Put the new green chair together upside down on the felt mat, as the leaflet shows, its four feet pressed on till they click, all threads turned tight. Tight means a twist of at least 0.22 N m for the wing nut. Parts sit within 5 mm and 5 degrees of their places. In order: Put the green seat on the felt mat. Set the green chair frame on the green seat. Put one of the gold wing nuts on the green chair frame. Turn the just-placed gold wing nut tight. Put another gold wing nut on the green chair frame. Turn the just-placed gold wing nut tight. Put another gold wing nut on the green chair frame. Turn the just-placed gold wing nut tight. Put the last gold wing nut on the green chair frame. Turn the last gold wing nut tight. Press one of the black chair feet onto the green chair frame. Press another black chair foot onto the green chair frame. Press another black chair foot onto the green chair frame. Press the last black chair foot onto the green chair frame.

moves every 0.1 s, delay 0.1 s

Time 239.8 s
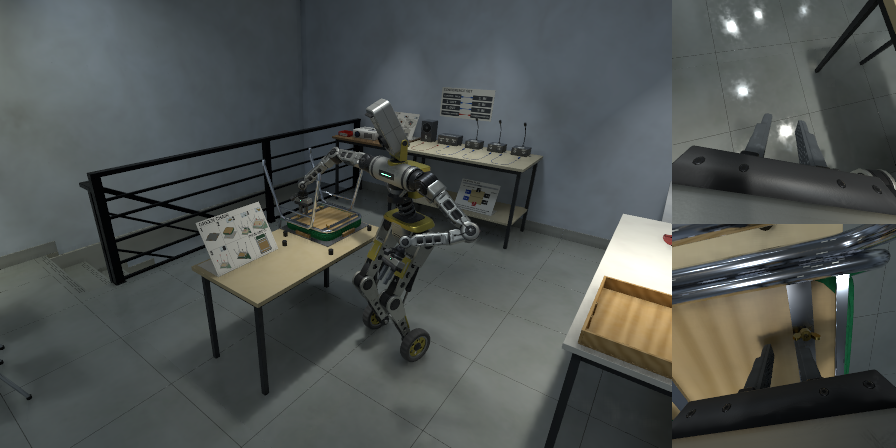C524 R448759867501600501419500558030e502657863 L555757662453585477456500590034e652696669

R486500489498494501500
R486500500499494500500
R487501507500494500500
R488501510500495501500
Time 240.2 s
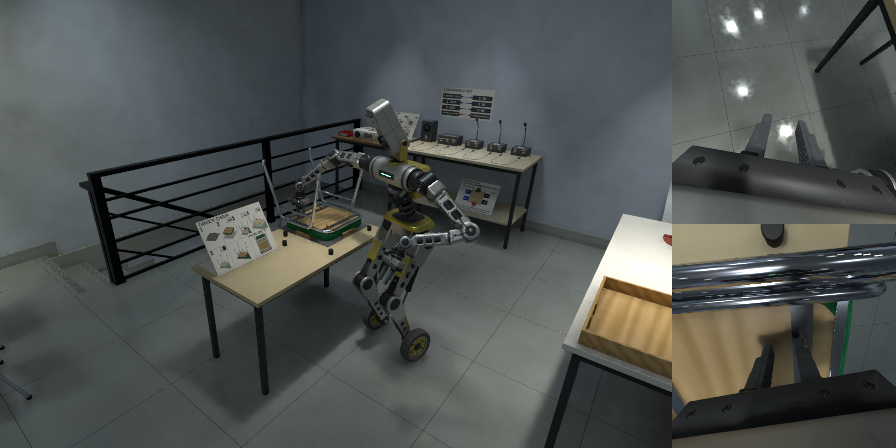C524 R444759864501600500414501551029e500660862 L555757662453585477456500590034e652696669

R493500513500495502500
R502500516500494501500
R507500518500494500500
R509500519501495500500
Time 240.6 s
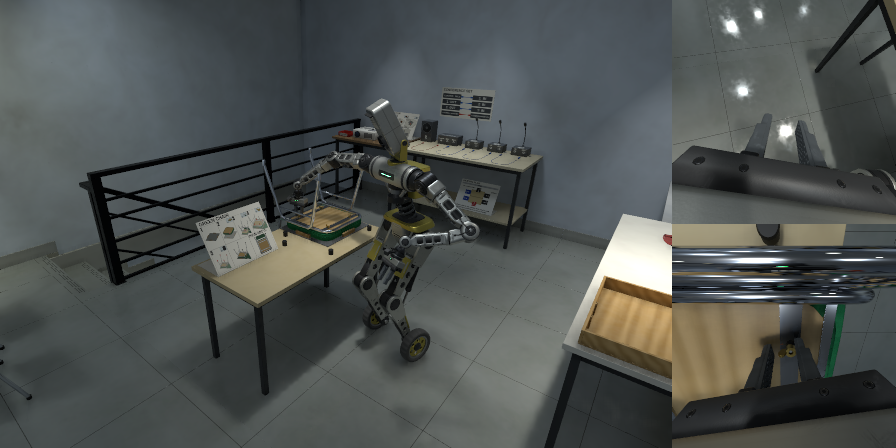C524 R441759868500600499410500543030e499662861 L555757662453585477456500590034e652696669

R512500511501495500500
R514500502501495500500
R514500497501495499500
R513501493500495499500
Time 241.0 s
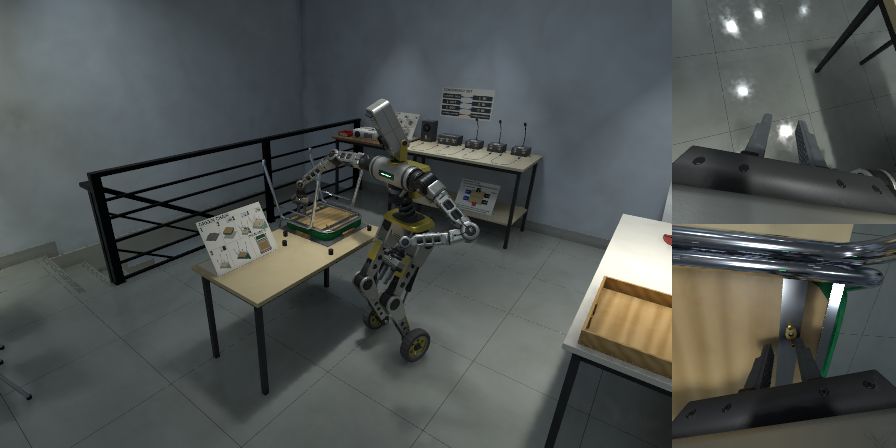C524 R445759873499600500407499536031e501659863 L555757662453585477456500590034e652696669

R507501488499495499500
R500500485499494499500
R496500484499494500500
R495500483499495500500
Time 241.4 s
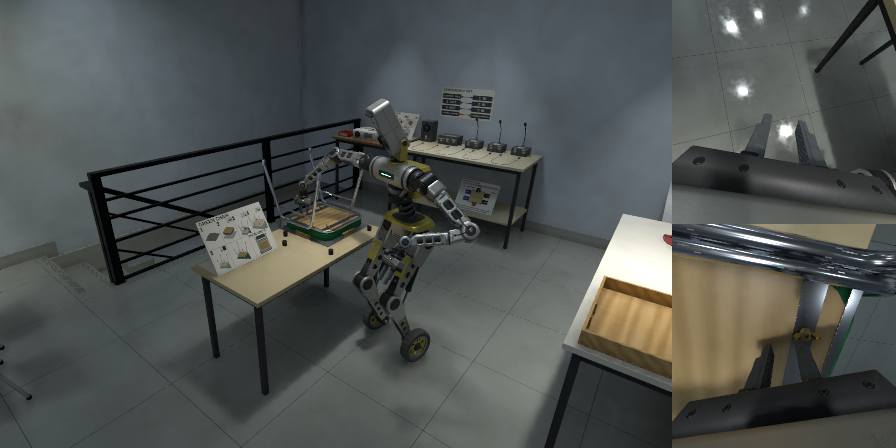C524 R448759869500600501404500527030e502657864 L555757662453585477456500590034e652696669

R490500488499494500500
R486500495499494500500
R486500502500495501500
R486500506500495501500
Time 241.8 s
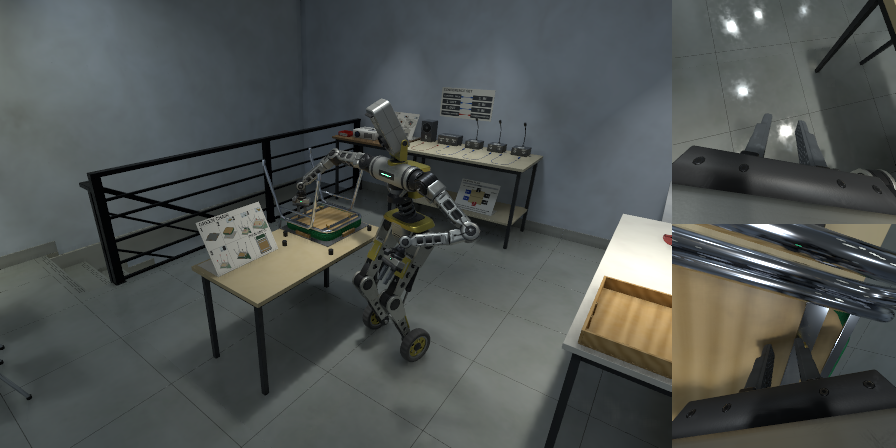C524 R446759865501600500402501520029e501659862 L555757662453585477456500590034e652696669

R489500511500494501500
R494500516500494502500
R501500519500495501500
R504500520501495500500
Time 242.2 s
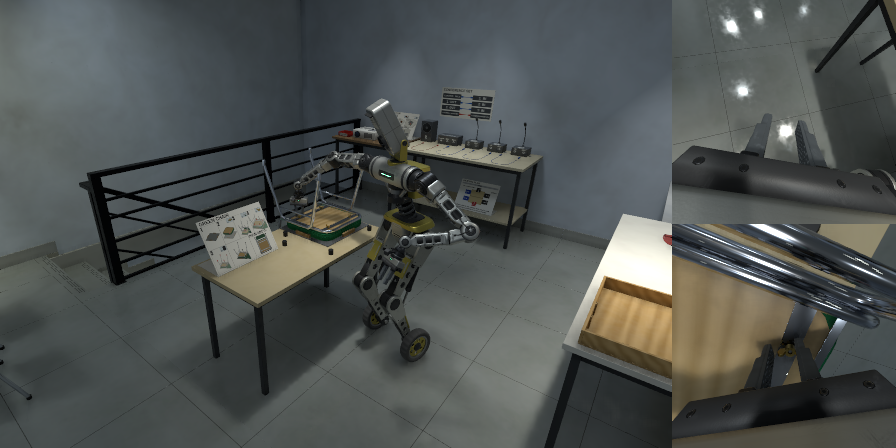C524 R442759868500600499401500511030e499662861 L555757662453585477456500590034e652696669

R508501514501495500500
R512500507501495500500
R514500503501495500500
R515500497500495499500
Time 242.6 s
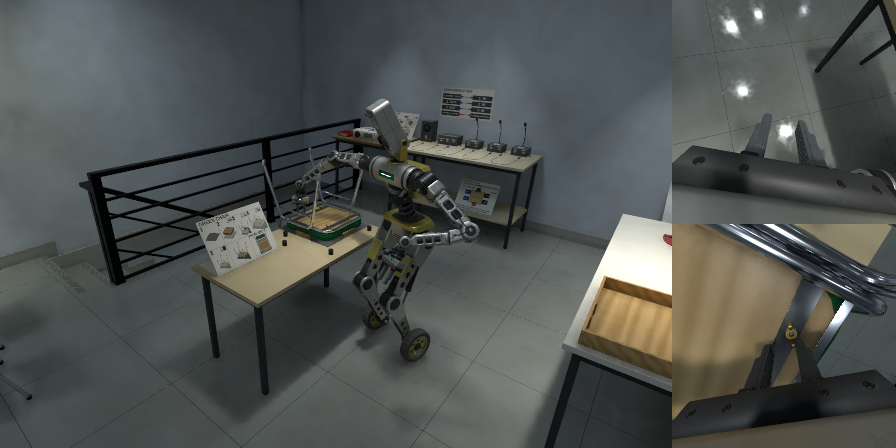C524 R444759874500600500400500503031e500660862 L555757662453585477456500590034e652696669

R511500491500494499500
R504501487500494500500
R501501485499495500500
R500501482499495499500
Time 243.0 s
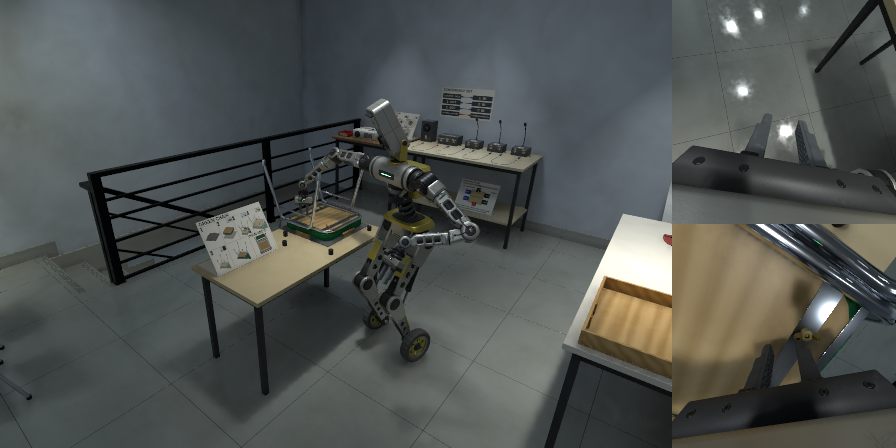C524 R449759872500600501400500495030e502657864 L555757662453585477456500590034e652696669

R494500486499494500500
R489500492499494500500
R486500497500495500500
R484500501500495501500
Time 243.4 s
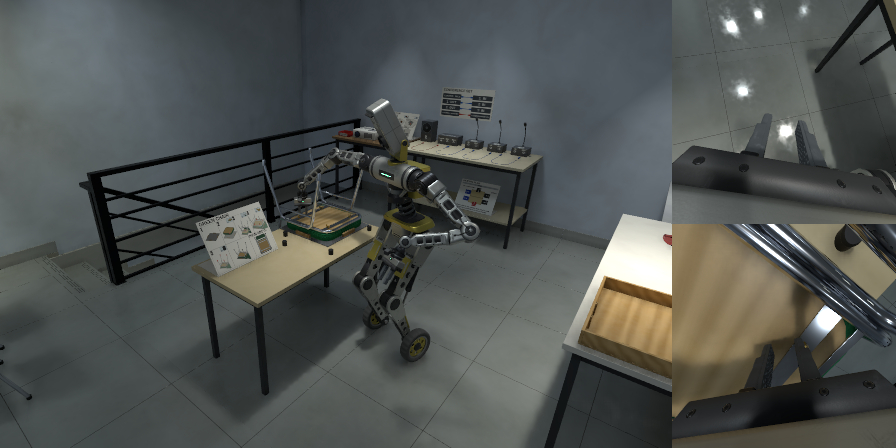C524 R447760867501600500401501487029e501658863 L555757662453585477456500590034e652696669

R486500506499494502500
R488500512499494502500
R494500518500495501500
R497500520501495501500
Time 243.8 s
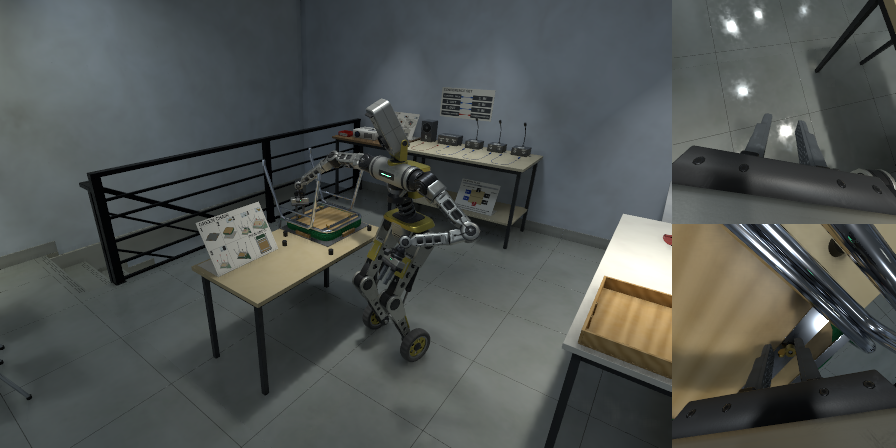C524 R442760869501600499402500478030e499662861 L555757662453585477456500590034e652696669

R503500516501495500500
R509500510500495500500
R512500507500495500500
R515500503501494499500
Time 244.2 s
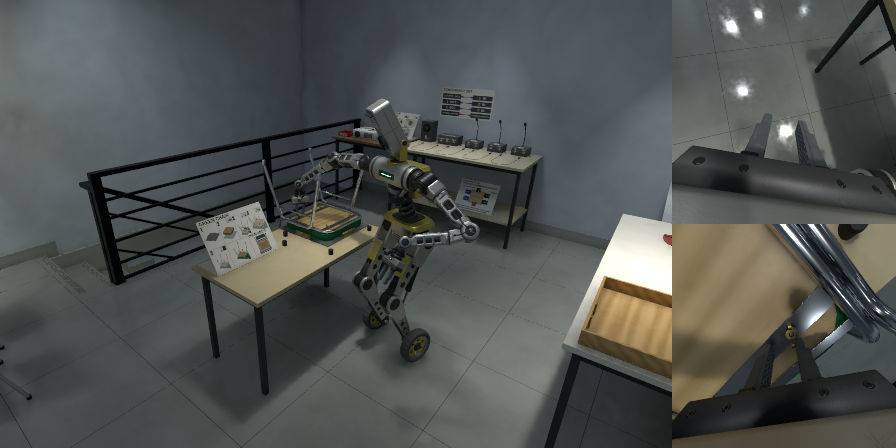C524 R443760875499600499404499471031e500662861 L555757662453585477456500590034e652696669

R514500496501494499500
R510500489500495499500
R506501486500495500500
R505501484499494500500
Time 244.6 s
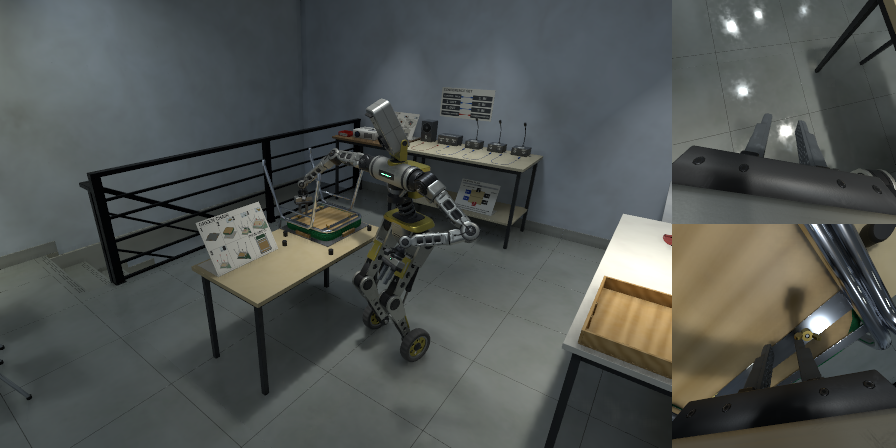C524 R448760874500600501407500462030e502657864 L555757662453585477456500590034e652696669

R499500486499494499500
R492500490500495500500
R487500492499495500500
R485500495499495500500
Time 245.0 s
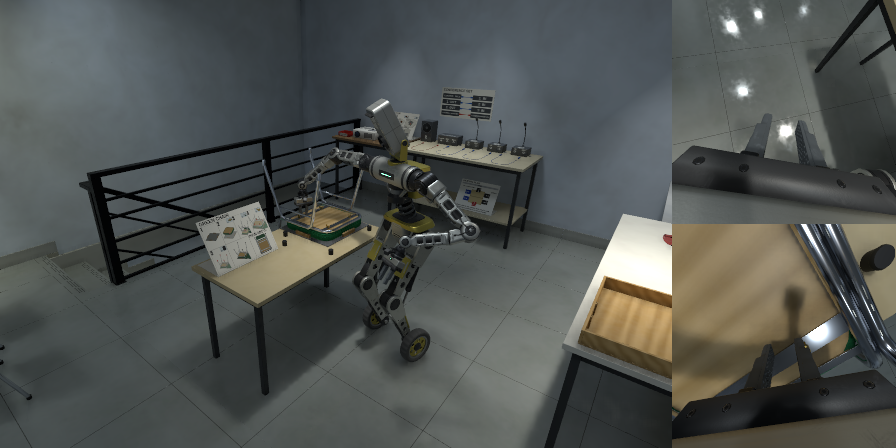C524 R448760870500600501410501455029e502658863 L555757662453585477456500590034e652696669

R488500496
R492500496499499502500
hold
hold
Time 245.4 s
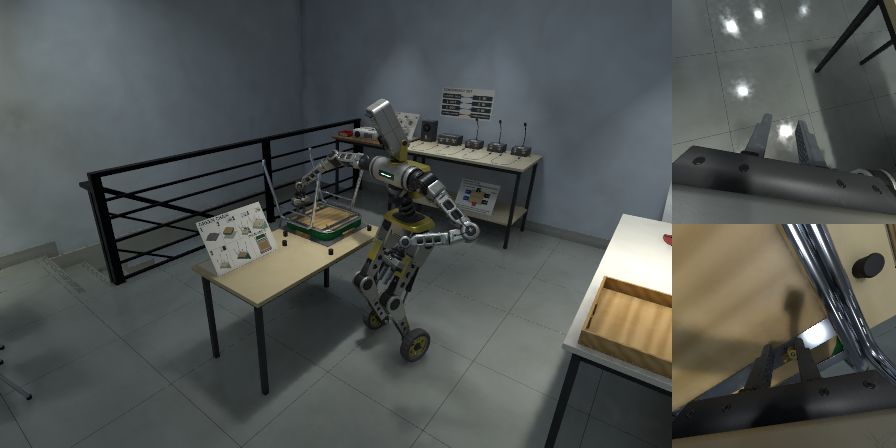C524 R444760868501600500413501451029e500661862 L555757662453585477456500590034e652696669

R495500506500498500500
R492501510500496500500
R491503508500497501500
R492505503
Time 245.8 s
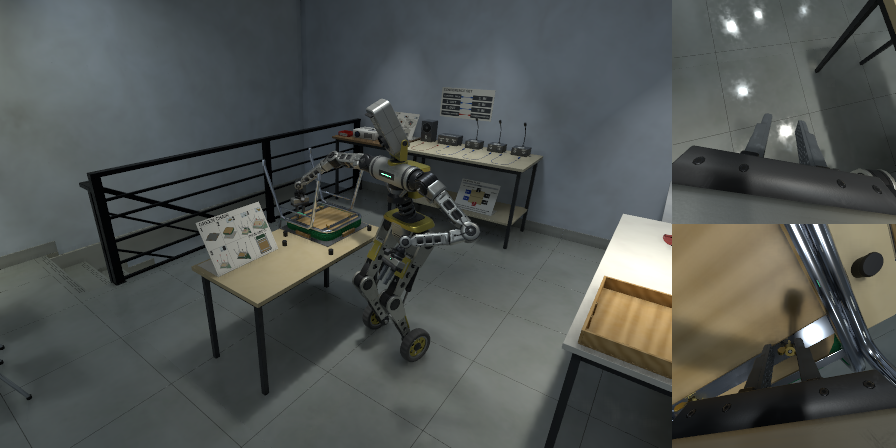C524 R442760870501600500414500448030e500663861 L555757662453585477456500590034e652696669

R496504499
hold
hold
hold
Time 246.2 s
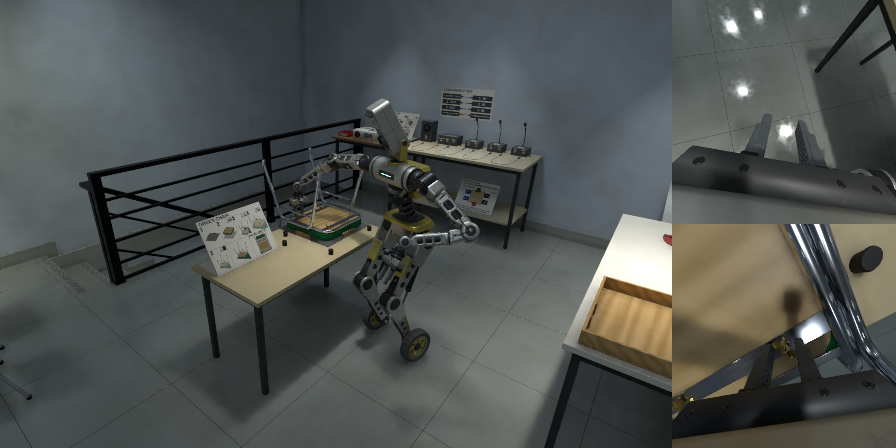C524 R440761870500600500415500448030e499665860 L555757662453585477456500590034e652696669

R500500500500500500470
hold
hold
hold
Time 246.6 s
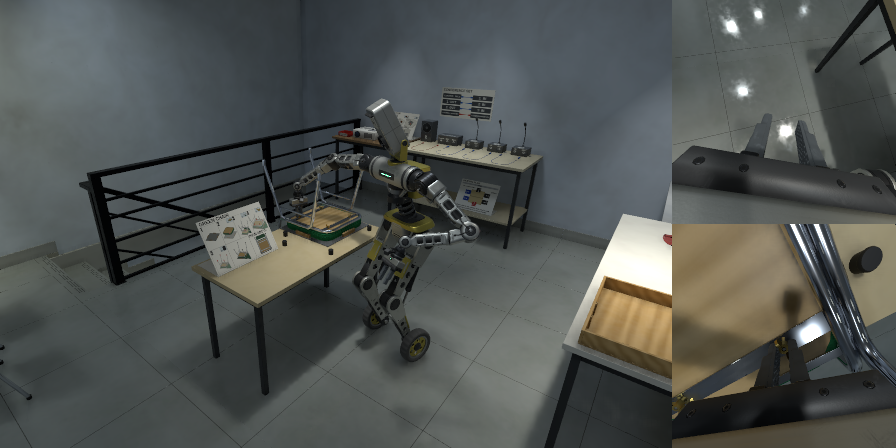C524 R440761870500600500415500448013e499665860 L555757662453585477456500590034e652696669

R500500501500504500500
R500500501500523500500
R500500501500543500500
R500500501500551500500
